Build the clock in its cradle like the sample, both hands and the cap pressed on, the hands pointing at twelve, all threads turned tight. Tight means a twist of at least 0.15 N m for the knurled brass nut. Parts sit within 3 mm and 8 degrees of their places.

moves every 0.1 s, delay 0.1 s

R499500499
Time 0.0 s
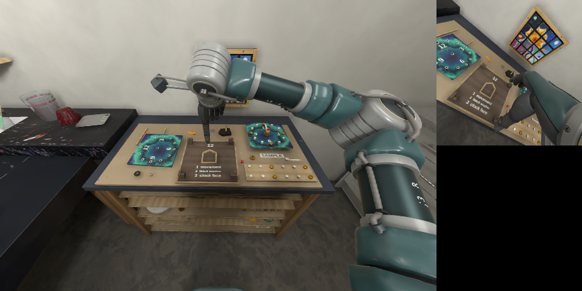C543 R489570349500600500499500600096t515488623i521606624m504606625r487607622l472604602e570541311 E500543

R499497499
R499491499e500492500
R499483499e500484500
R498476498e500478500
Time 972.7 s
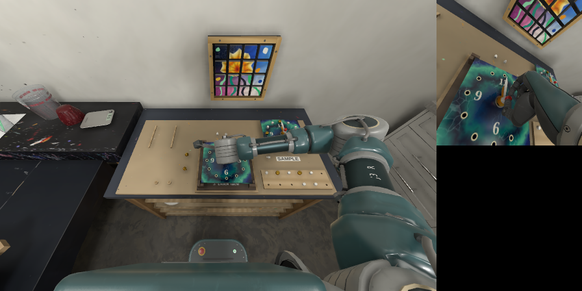C554 R506642339500600500525500597002t519534607i518557608m507545563r490543555l478542550e580572308 E500554

hold
R500501500
R501502500
R501503500
R500504500
R500504499
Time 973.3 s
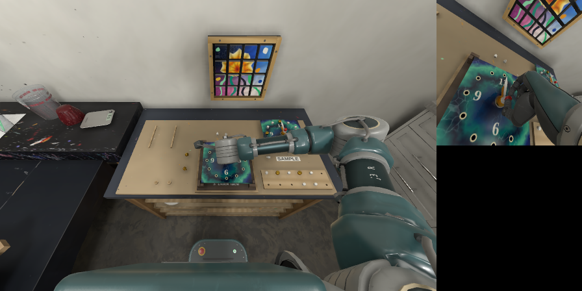C554 R507642340500600500525500597002t519534606i518557608m507545563r490543555l478542550e581572308 E500554

R500505499
hold
hold
hold
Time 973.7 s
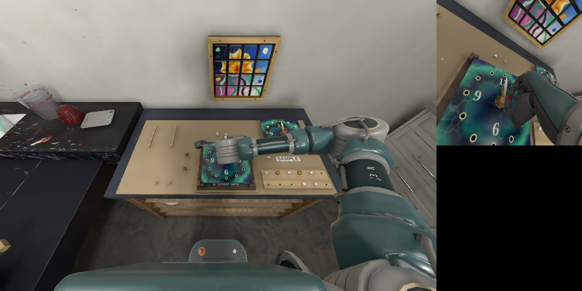C554 R507643340500600500525500597002t519534606i518558608m507545563r490543555l478542550e581572308 E500554

R500503499
R500502500
R500501500
hold
R499502499
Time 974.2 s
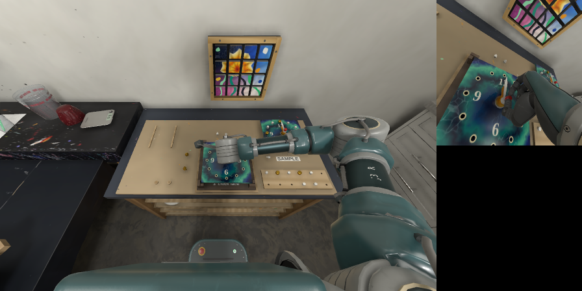C554 R507643340500600500525500597002t519534606i518557608m507545563r490543555l478542550e581572308 E500554

R498502498
hold
R498502497
hold
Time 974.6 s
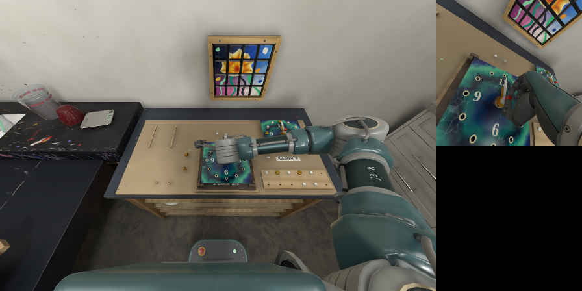C554 R507643340500600500525500597002t518534606i518558608m507545563r490543555l478542550e581572308 E500554

R499502497t499509496
R501502498
hold
R501502500
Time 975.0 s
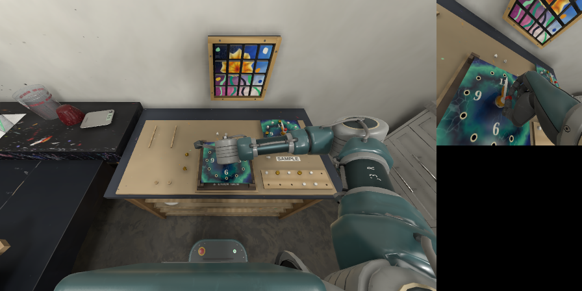C554 R507643340500600500525500597002t518534606i518558608m507545563r490543555l478542550e581572308 E500554

hold
R499502500
hold
R498501499
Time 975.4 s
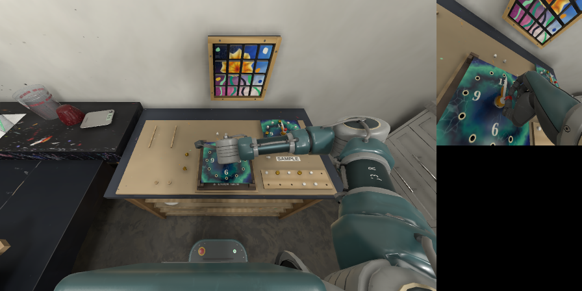C554 R507643340500600500525500597002t518534606i518558608m507545563r490543555l478542550e581572307 E500554

R498501498
hold
R499502498
hold
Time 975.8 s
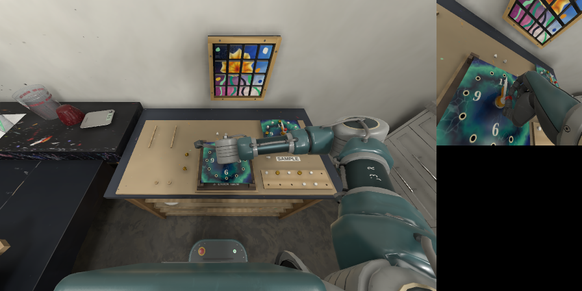C554 R507643340500600500525500597002t517534606i518558608m507545563r490543555l478542550e581572307 E500554

hold
R499499499
R499497499
R499497499
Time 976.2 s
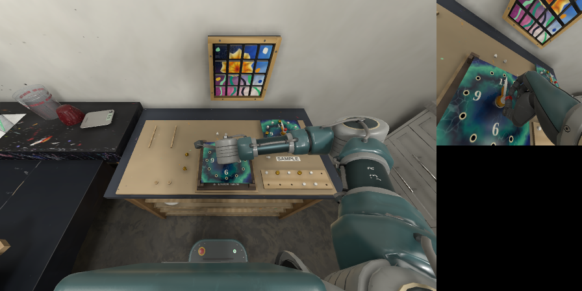C554 R507642340500600500525500597002t517534606i518558608m507545563r490543555l478542550e581572307 E500554

hold
hold
R499499499
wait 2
R498501499
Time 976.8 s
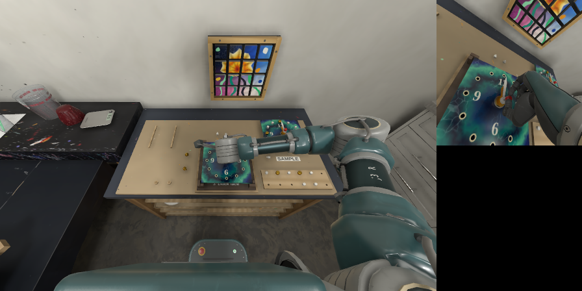C554 R507642340500600500525500597002t517534606i518558608m507545563r490543555l478542550e581572307 E500554

R497502499
R497503499
R499504499
R499504499
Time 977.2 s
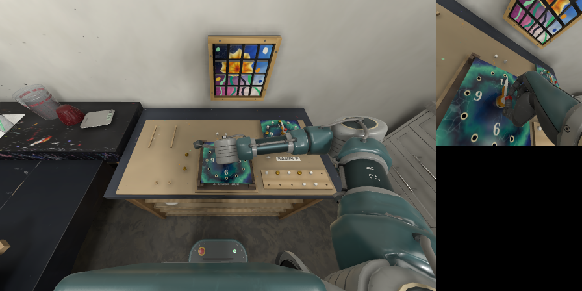C554 R506643340500600500525500597002t517534606i518558608m507545563r490543555l478542550e581573308 E500554

hold
R499504499
hold
hold
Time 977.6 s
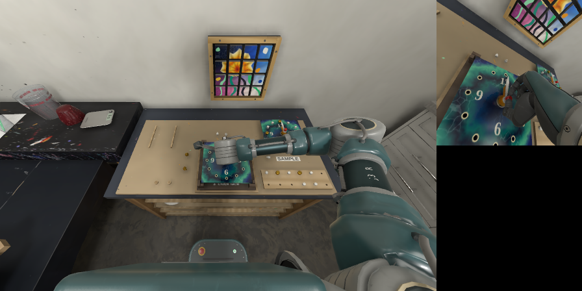C554 R506644340500600500525500597002t517534606i518558608m507545563r490543555l478542550e580573308 E500554

hold
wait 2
R500501500
hold
R499500499
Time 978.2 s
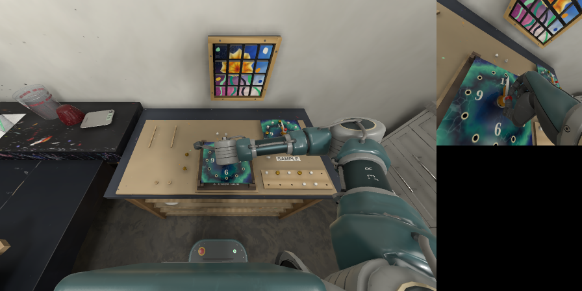C554 R506644340500600500525500597002t517534606i518558608m507545563r490543555l478542550e580573308 E500554

hold
hold
R500500499
hold
hold
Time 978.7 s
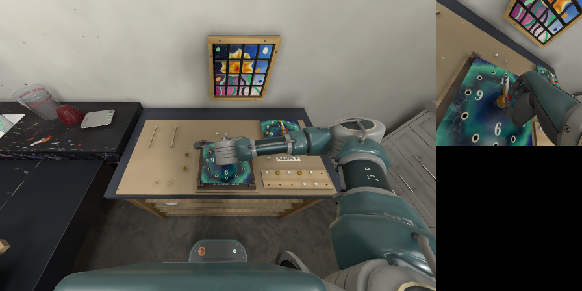C554 R506644340500600500525500597002t517534606i518558608m507545563r490543555l478542550e580573308 E500554

R500499500t502508497i502491494
Rt501504499i501496498
Rt499500500i500501500
Rt499499500
